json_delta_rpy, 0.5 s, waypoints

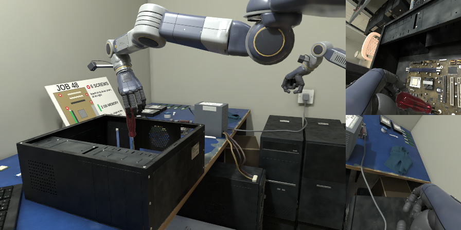R 524 -340 192, 0 0 -100, 99 17 0, 8, tips 18 31 106, 18 63 108, 7 43 74, -10 40 66, -22 39 60. L 481 455 198, 9 -19 -98, 99 -9 11, 22, tips 15 -30 124, 23 -69 125, 5 -66 125, -13 -62 121, -28 -65 109. Base. Camera -439 681 411, 90 -38 -24, -39 -92 -2

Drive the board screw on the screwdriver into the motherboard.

{"right": {"position": {"x": -0.2, "y": 0.2, "z": 0.5}, "thumb": {"thumb_x": 0.1, "thumb_y": -0.1, "thumb_z": 0.0}, "index": {"index_x": -0.8, "index_y": 0.3, "index_z": -0.1}, "middle": {"middle_x": -0.8, "middle_y": 0.0, "middle_z": -0.1}, "ring": {"ring_x": -0.1, "ring_y": -0.2, "ring_z": -0.5}, "little": {"little_x": 0.5, "little_y": -0.1, "little_z": -0.4}}, "left": {"position": {"x": 0.4, "y": -0.6, "z": -9.2}, "rotation": {"roll": -0.4, "pitch": 0.2, "yaw": 2.1}, "grip": 0.07, "thumb": {"thumb_x": 7.0, "thumb_y": -36.0, "thumb_z": -17.0}, "index": {"index_x": -3.2, "index_y": 28.8, "index_z": -11.9}, "middle": {"middle_x": 0.3, "middle_y": 10.7, "middle_z": -4.0}, "ring": {"ring_x": 0.0, "ring_y": -0.4, "ring_z": 0.0}, "little": {"little_x": 0.1, "little_y": -0.6, "little_z": 0.0}}}
